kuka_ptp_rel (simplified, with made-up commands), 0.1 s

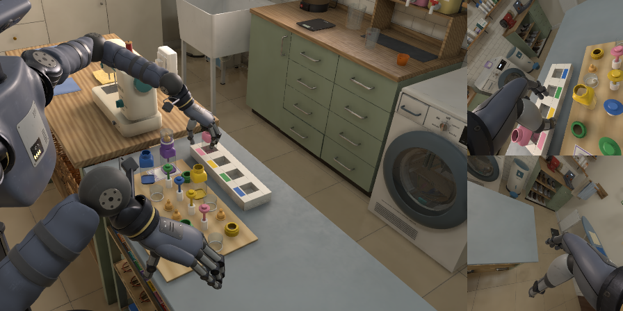R joints 42 74 -13 118 72 -90 31, 474 -384 378, 0 0 -100, 100 0 0, 96, tips 15 -12 123, 21 106 124, 4 106 125, -13 107 122, -28 104 102. L joints 56 77 -70 112 61 -47 29, 511 345 169, 0 0 -100, -97 24 0, 50, tips 15 -14 124, 23 -80 126, 7 -80 125, -10 -41 64, -21 -39 59. Torso joints 817. Base. Camera 507 -902 987, 7 82 -57, 100 -6 4

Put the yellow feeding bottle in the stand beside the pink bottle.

R: PTP_REL {A1 0.19, A2 -0.09, A3 -0.06, A4 0.00, A5 -0.02, A6 -0.16, A7 0.02}
L: PTP_REL {A1 -0.49, A2 -2.60, A3 0.54, A4 2.60, A5 -4.76, A6 -5.06, A7 7.57}
L: GRIP(49.8)
